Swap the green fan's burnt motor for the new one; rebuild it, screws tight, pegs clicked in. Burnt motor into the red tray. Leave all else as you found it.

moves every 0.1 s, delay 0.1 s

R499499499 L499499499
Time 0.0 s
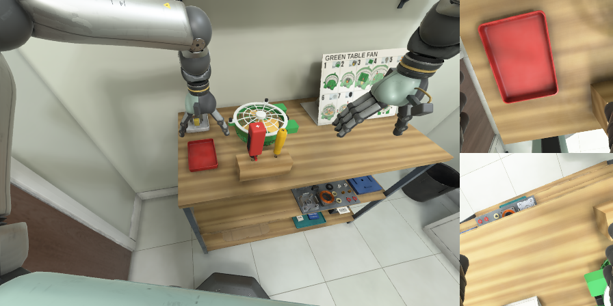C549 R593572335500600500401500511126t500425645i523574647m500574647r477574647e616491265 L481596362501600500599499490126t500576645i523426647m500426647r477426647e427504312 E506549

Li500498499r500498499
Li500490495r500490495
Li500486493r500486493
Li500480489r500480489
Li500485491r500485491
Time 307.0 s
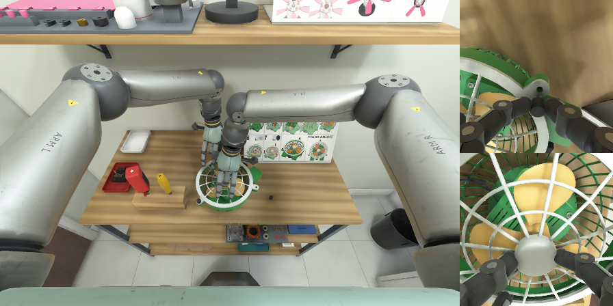C550 R498638338486599496500496400032t500474644i523578645m500524646r477578645e574544318 L490638367508599489545507589010t500516645i523423645m500489645r477423646e442539319 E500550

L500502498t500493498i500499500r500499499
Lt500491497m500512496
Lt500490496m500514494
Lt500489495m500517493
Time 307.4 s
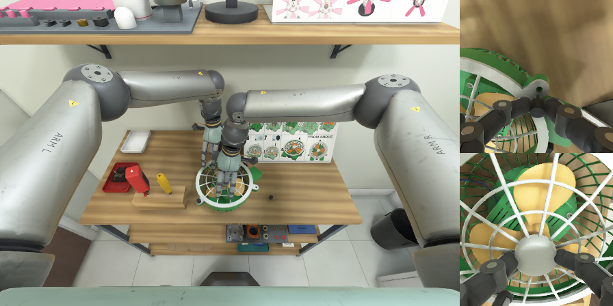C550 R498638338486599496500496400032t500474644i523578645m500524646r477578645e574544318 L490638367508599489545506589009t500515644i523422645m500488645r477422645e442539319 E500550

Lt500487495m500520491
L500498499t500487494m500522490
L499494500
L497494501t500489496m500518492
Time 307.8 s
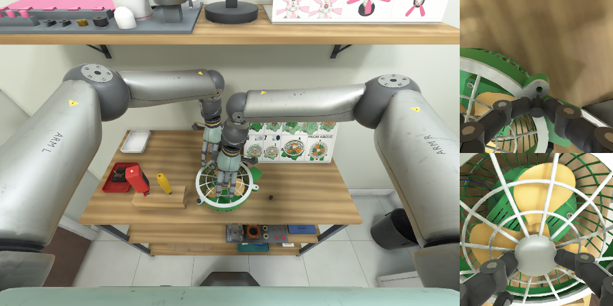C550 R498638338486599496500496400032t500474644i523578645m500524646r477578645e574544318 L490637367508599489545507589008t500515644i523422645m500489646r477422645e442539319 E500550

L494495501t500494498i500501500m500511496r500501501
L495499500t500495498m500509497
L497501500r500501500
hold
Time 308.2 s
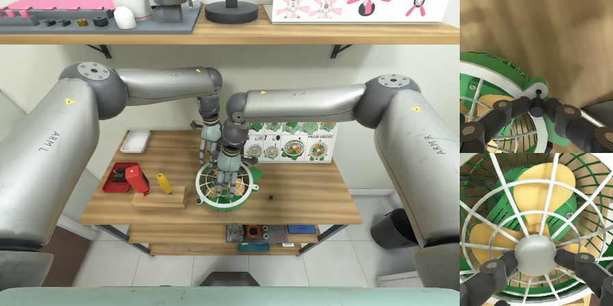C550 R498638338486599496500496400032t500474644i523578645m500524646r477578645e574544318 L488637368508599489545507589010t500516644i523423645m500488646r477423646e441539318 E500550

hold
hold
L500501498
L501503498
L501505498
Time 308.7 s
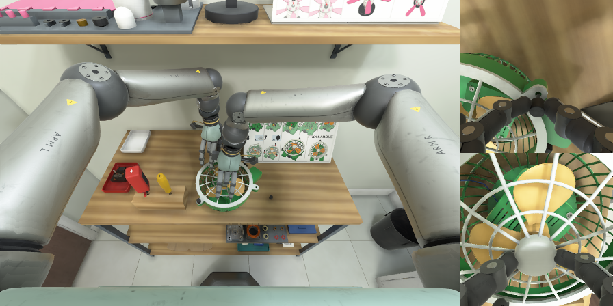C550 R498638338486599496500496400032t500474644i523578645m500524646r477578645e574544318 L488637368508599489545507589010t500516644i523423645m500488646r477423645e441539318 E500550

L500505499
hold
Lt500493498i500499500m500512495r500499500
Lt500492497m500514494
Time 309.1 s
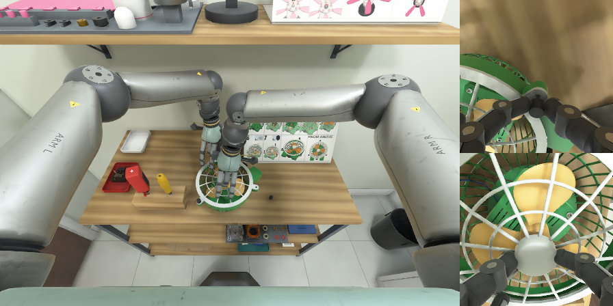C550 R498638338486599496500496400032t500474644i523578645m500524646r477578645e574544318 L488639368508599489545507589009t500515644i523423645m500488646r477423645e442540319 E500550

Lt500490496m500516492
Lt500488495m500519491
R500503499 L500502498t500486494m500521489
R500506499 Lm500521490
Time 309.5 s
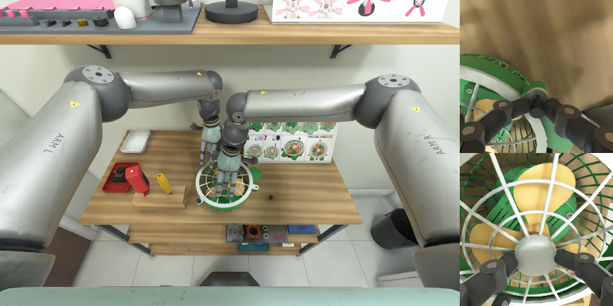C550 R498638338486599496500496400032t500474644i523578645m500524646r477578645e574544318 L488639368508599489545507589008t500515644i523422645m500489645r477422645e442540319 E500550

R500508499 L500503499
R500510499 L500504499
R500511499 L500505499
L499506499
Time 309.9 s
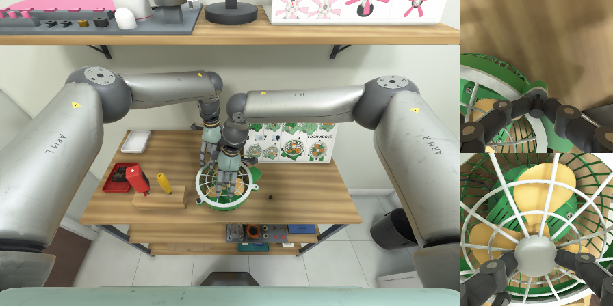C550 R498639339485599496500496400032t500474644i523578645m500524645r477578645e574544319 L488639369508599489545506589008t500515644i523422645m500489645r477422645e442541320 E500550

hold
hold
Rt500532486m500453474
hold
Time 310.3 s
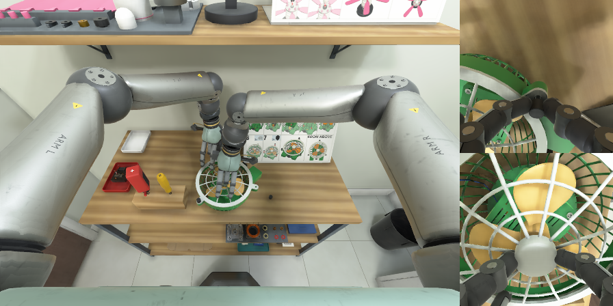C550 R498639339485599496500496400032t500474644i523578645m500524645r477578645e574544319 L488640369508599489545506589008t500515644i523422645m500489645r477422645e442541320 E500550

hold
L499503500
hold
L498504500
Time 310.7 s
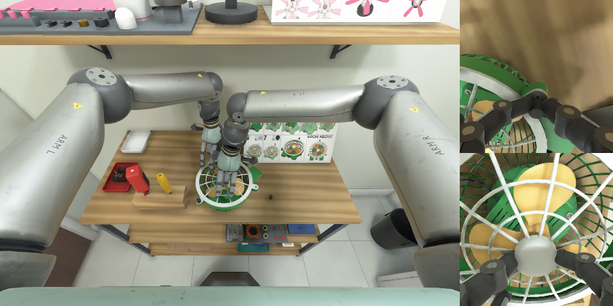C550 R498639339485599496500496400032t500474644i523578645m500524645r477578645e574544319 L488640369508599489545506589008t500515644i523422645m500489645r477422645e442541320 E500550

L498504500
hold
hold
L499502500
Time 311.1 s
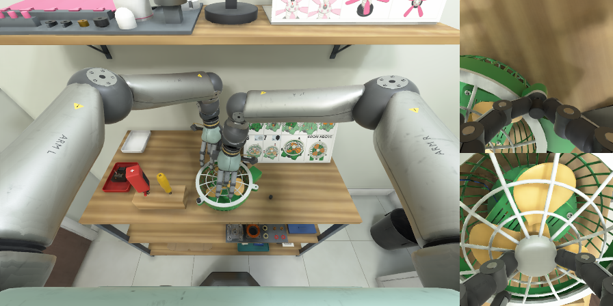C550 R498639339485599496500496400032t500474644i523578645m500524645r477578645e574544319 L488640369508599489545506589008t500515644i523422645m500489645r477422645e442541320 E500550

L499501499
L500501499
hold
hold
L499501500
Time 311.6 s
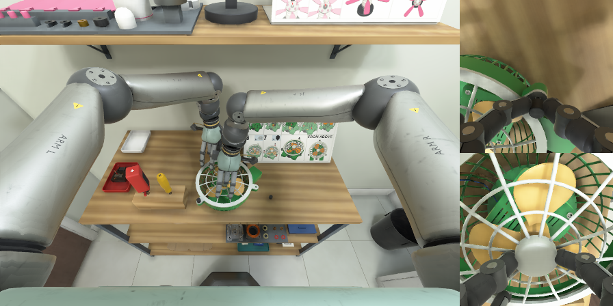C550 R498638339485599496500496400032t500474644i523578645m500524645r477578645e574544319 L488640369508599489545507589008t500515644i523422645m500489645r477422645e442541320 E500550

hold
L499500500
L499499500
L499499500
Lt500491497i500501500m500514494r500501500
Lt500495499m500509497
hold
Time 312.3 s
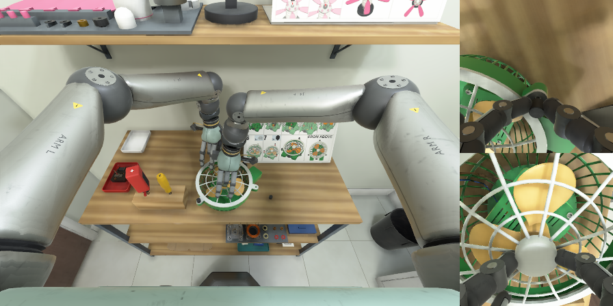C550 R498638338485599496500496400032t500474644i523578645m500524645r477578645e574544319 L488639369508599489545507589009t500515644i523422645m500489646r477423645e442541319 E500550

hold
Lr500499500
L499500500
hold
L499501501
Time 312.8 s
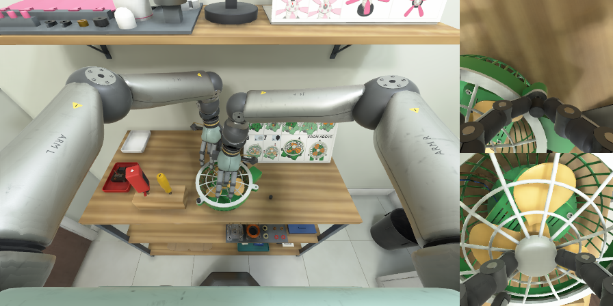C550 R498639339485599496500496400032t500474644i523578645m500524645r477578645e574544319 L488639369508599489545507589010t500516645i523423645m500488646r477422645e442541319 E500550

hold
hold
Lt500493497i500499500m500512495
Lt500496499m500506498
L499500499t500501500i500501500m500500501
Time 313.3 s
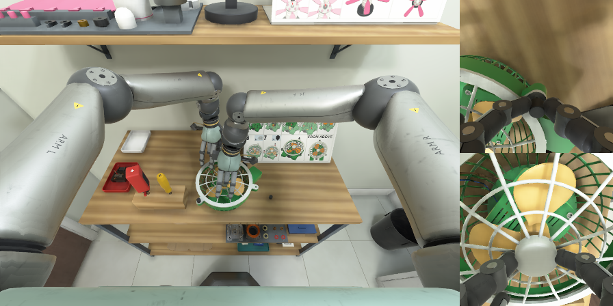C550 R498639339485599496500496400032t500474644i523578645m500524645r477578645e574544319 L488639369508599489545507589009t500515645i523422645m500488646r477422645e442541320 E500550

Li500501500m500499500
Lt500501500
L500500500t500501500m500499500
Lt500501500m500499500
Lt500504500m500496500
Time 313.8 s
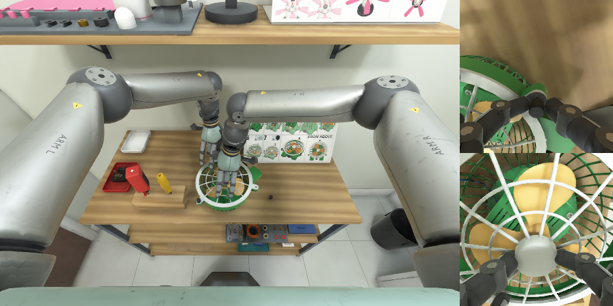C550 R498638338485599496500496400032t500474644i523578645m500524645r477578645e574544319 L488639369508599489545507589014t500517645i523423645m500486647r477422645e442541319 E500550

Lt500503500m500495500
Li500495498r500495498
Li500487493r500487493
Lt500501500i500486492r500484491
